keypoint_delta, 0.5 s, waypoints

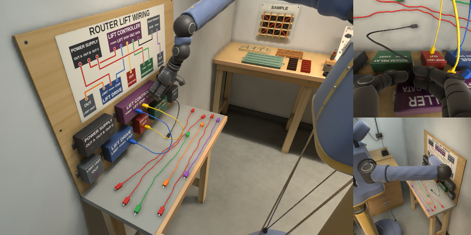R -96 553 953, -43 90 10, -45 -12 -88, 11, tips 0 -20 159, 15 12 160, -15 14 161. Base. Camera 768, 0 58 81, 100 0 0

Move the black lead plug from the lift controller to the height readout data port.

R500501500495498492505501510t500522487i500483489m500482489 B500500500
